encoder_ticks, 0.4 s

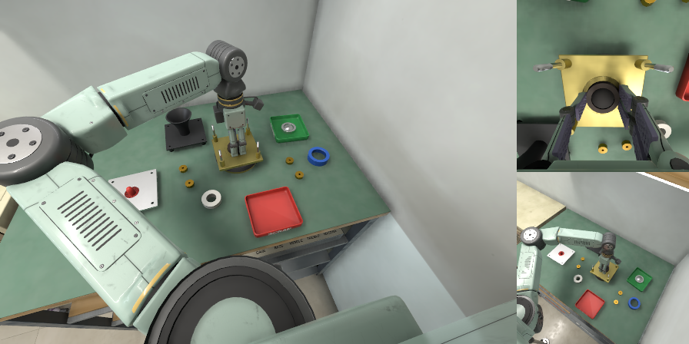R joints -46 103 85 107 77 91 26, 697 -76 67, 0 0 -100, -100 -4 0, 52. Torso joints 597. Base. Head -15 52. Camera 229 -20 520, 60 -16 -79, -26 -96 0
1530,3216,3014,3263,2919,3084,2338,52,597,0,0,2048,1875,2638

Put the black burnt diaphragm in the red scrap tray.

1530,3227,3000,3256,2904,3095,2341,47,597,0,0,2048,1875,2638
